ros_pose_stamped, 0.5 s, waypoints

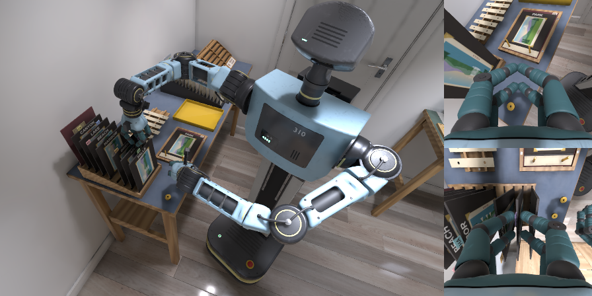R 357 -453 1022, 2 -6 -100, -39 92 -6, 8, tips 19 -13 131, 19 12 130, -19 12 130, -19 -12 130. L 292 -293 939, -36 -66 -66, -75 63 -23, 0, tips 19 6 130, 19 -8 131, -19 -6 130, -19 7 130. Base. Camera 638 140 1667, -56 -39 -73, -66 74 11
right_pose: {position: {x: 0.3571, y: -0.4529, z: 1.0224}, orientation: {x: -0.202, y: 0.979, z: -0.030, w: 0.005}}
right_gripper: {position: 0.0080}
right_thumb: {thumb_x: 0.0186, thumb_y: -0.0127, thumb_z: 0.1308}
right_index: {index_x: 0.0186, index_y: 0.0115, index_z: 0.1304}
right_middle: {middle_x: -0.0186, middle_y: 0.0115, middle_z: 0.1303}
right_ring: {ring_x: -0.0186, ring_y: -0.0123, ring_z: 0.1301}
left_pose: {position: {x: 0.2925, y: -0.2934, z: 0.9390}, orientation: {x: 0.343, y: -0.843, z: 0.265, w: 0.318}}
left_gripper: {position: 0.0000}
left_thumb: {thumb_x: 0.0186, thumb_y: 0.0056, thumb_z: 0.1302}
left_index: {index_x: 0.0186, index_y: -0.0076, index_z: 0.1307}
left_middle: {middle_x: -0.0186, middle_y: -0.0060, middle_z: 0.1301}
left_ring: {ring_x: -0.0186, ring_y: 0.0071, ring_z: 0.1302}
base: {forward: 0.0000, left: 0.0000, turn_left: 0.000}

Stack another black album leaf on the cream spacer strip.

right_pose: {position: {x: 0.3570, y: -0.4524, z: 1.0072}, orientation: {x: -0.201, y: 0.979, z: -0.030, w: 0.006}}
right_gripper: {position: 0.0095}
right_thumb: {thumb_x: 0.0186, thumb_y: -0.0133, thumb_z: 0.1310}
right_index: {index_x: 0.0186, index_y: 0.0124, index_z: 0.1306}
right_middle: {middle_x: -0.0186, middle_y: 0.0124, middle_z: 0.1306}
right_ring: {ring_x: -0.0186, ring_y: -0.0135, ring_z: 0.1304}
left_pose: {position: {x: 0.2927, y: -0.2934, z: 0.9389}, orientation: {x: 0.343, y: -0.843, z: 0.265, w: 0.318}}
left_thumb: {thumb_x: 0.0186, thumb_y: 0.0041, thumb_z: 0.1296}
left_index: {index_x: 0.0186, index_y: -0.0037, index_z: 0.1292}
left_middle: {middle_x: -0.0186, middle_y: -0.0023, middle_z: 0.1288}
left_ring: {ring_x: -0.0186, ring_y: 0.0033, ring_z: 0.1289}
base: {forward: 0.0000, left: 0.0001, turn_left: 0.000}
